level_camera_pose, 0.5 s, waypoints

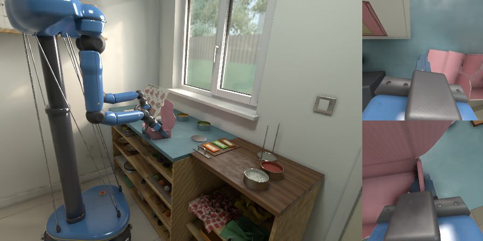R -84 566 1281, 65 72 25, 43 -7 -90, 15. L -238 554 1616, 42 90 6, 42 -14 -89, 0. Base. Camera 1416, 2 33 94, 100 -5 0
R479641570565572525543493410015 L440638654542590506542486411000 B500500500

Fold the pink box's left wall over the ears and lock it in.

R479643569566570528543496410010 L441640654542590506542486411000
